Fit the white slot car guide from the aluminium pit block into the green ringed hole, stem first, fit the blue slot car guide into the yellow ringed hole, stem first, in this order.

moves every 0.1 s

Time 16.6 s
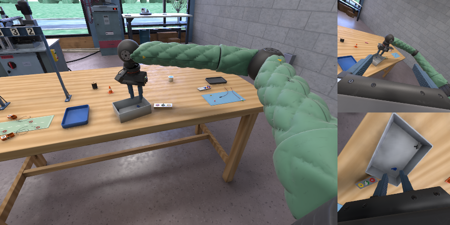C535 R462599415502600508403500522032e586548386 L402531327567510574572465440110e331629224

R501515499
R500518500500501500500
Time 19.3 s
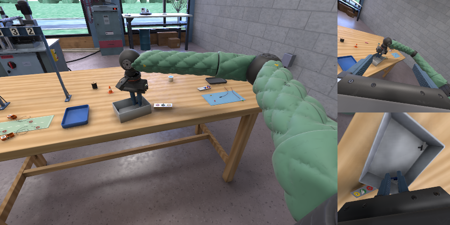C535 R462605414502600507404500527019e586553386 L402531327567510574572465440110e331629224

R507460498495509502500e502487499
R509469497492515505500
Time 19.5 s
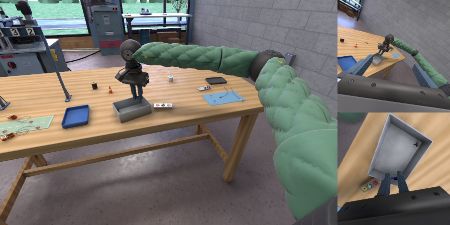C535 R464598414500600502406499535019e587550386 L402532327567510574572465440110e331629224

R511482496489522508500
R514492497487525509500
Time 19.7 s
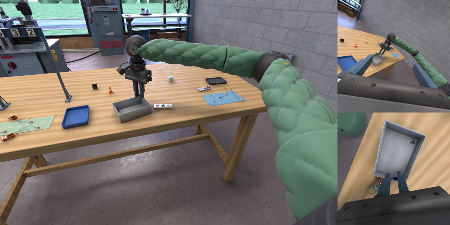C535 R466595414494600494414497551019e591551385 L402532327567510574572465440110e331629224

R516494498487526510500
R518495497487526510500
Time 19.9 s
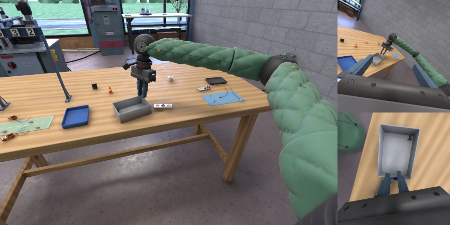C535 R469594413485598487425497567019e596553383 L401532327567510574572465440110e331629224

R518495497487526510500
R517496498489526512500e532510487
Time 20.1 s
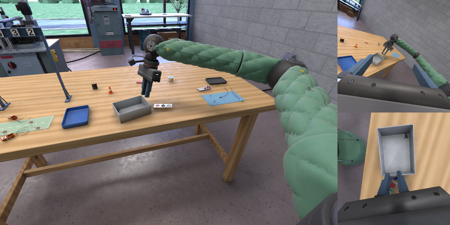C535 R473594413474595482440499580019e604555380 L402532327567510574572465440110e331629224

R516497499492526514500
R515497500495525515500
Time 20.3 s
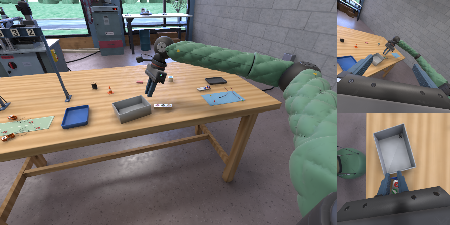C535 R476593413461591484457498590019e612557376 L402532327567510574572465440110e331629224

R515498501495525515500
R516498501495525515500
